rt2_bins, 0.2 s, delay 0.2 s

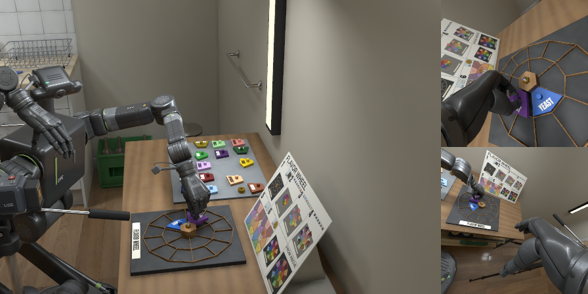R 266 -275 394, -1 1 -100, 100 0 -1, 96, tips 15 -12 123, 21 106 124, 4 106 125, -13 107 122, -28 104 102. L 589 -12 61, 0 6 -100, -75 66 4, 1, tips 16 -36 124, 16 -59 125, 6 -45 63, -10 -42 56, -22 -41 51. Base. Camera 1083 -1360 997, -26 87 -43, 96 28 -1

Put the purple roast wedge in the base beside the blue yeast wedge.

0 128 128 128 128 128 128 0 128 128 128 128 128 128 128 128 128 128 128 128 128 128 128 128 128 125 118 128 128 255 128 134 130 127 123 130 128 128 128 128 128 128 128 128 128 128 128 128
